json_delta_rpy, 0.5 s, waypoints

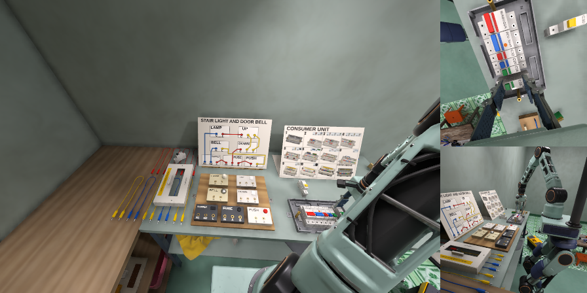R 322 -365 83, 0 -1 -100, 100 -2 0, 44. Base. Camera 5 139 696, 76 4 -65, 5 -100 0

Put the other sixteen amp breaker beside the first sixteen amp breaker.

{"arm": {"position": {"x": 0.1, "y": 7.6, "z": -10.0}, "rotation": {"roll": 0.0, "pitch": -0.5, "yaw": 0.0}, "grip": 0.23}, "base": {"forward": -0.1, "left": -0.2, "turn_left": 0.0}}
